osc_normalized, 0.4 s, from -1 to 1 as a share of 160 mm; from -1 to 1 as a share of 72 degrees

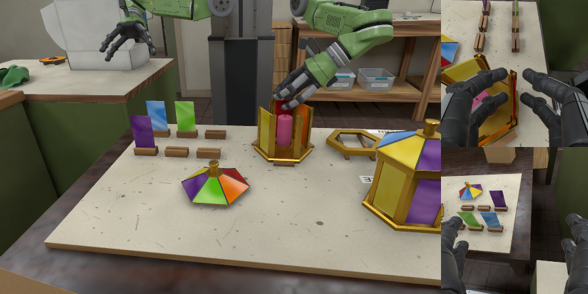R 310 -315 241, 85 17 -50, 15 -99 -9, 126, tips 18 -74 147, 18 74 147, -18 74 147, -18 -74 147. L 448 156 140, -1 -75 -66, -100 1 0, 18, tips 18 17 146, 18 -17 146, -18 -16 147, -18 16 147. Base. Camera 1193 120 395, -87 -15 -48, -15 99 -4

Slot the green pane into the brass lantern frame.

[0.000, 0.000, 0.000, 0.000, 0.000, 0.000, -1.00, 0.000, 0.000, 0.000, 0.000, 0.000, 0.000, 0.000, 0.000, 0.000, 0.000, 0.000, 0.000, -0.003, 0.001, 0.008, 0.000, 0.000, 0.000, 0.75, 0.000, -0.011, -0.002, 0.000, 0.006, -0.001, 0.000, 0.000, 0.000, 0.000, 0.000, 0.000, 0.000, 0.000, 0.000]
